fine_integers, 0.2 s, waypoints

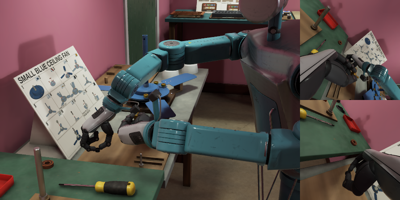R 734 31 39, 0 0 -100, 99 17 0, 2, tips 18 34 106, 19 57 108, 7 44 64. L 630 190 205, -24 -97 -3, -84 19 50, 4, tips 15 -35 124, 24 -54 126, 6 -54 125. Base. Camera 753 1125 616, -16 -92 -36, -98 18 -2
73412,3100,3878,-20207,-24013,-41,199,1780,3353,10644,1888,5699,10821,667,4406,6364,63030,18987,20478,13057,-9798,6241,442,1473,-3465,12410,2445,-5391,12605,599,-5422,12518,0,0,0

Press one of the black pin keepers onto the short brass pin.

72840,2748,4478,-20207,-24016,-33,0,1796,3639,10426,1915,5267,10613,669,4427,6349,63067,18880,20178,13155,-9694,6375,0,1714,-4624,12088,2174,-4540,12296,590,-5129,12388,3,1,0
